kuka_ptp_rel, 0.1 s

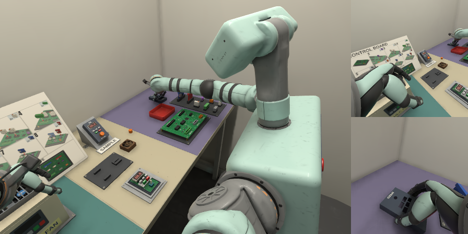R joints 84 44 -54 39 56 -90 147, 769 -431 18, 47 -3 -88, -7 -100 0, 55, tips 13 5 105, 18 73 106, 4 73 105. L joints 63 120 -46 112 159 -53 17, 481 332 218, -9 -52 -85, -99 17 0, 32, tips 13 -9 104, 13 -70 105, 5 -37 62. Torso joints 138. Base. Camera 94 417 564, 46 -71 -54, -85 -53 -2

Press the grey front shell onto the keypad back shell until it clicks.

R: GRIP(37.8)
R: SET_thumb({thumb_x 1.3, thumb_y 10.8, thumb_z -5.9})
R: SET_index({index_x -1.0, index_y -8.2, index_z -2.9})
R: SET_middle({middle_x 0.0, middle_y -5.1, middle_z -1.1})
L: GRIP(31.7)
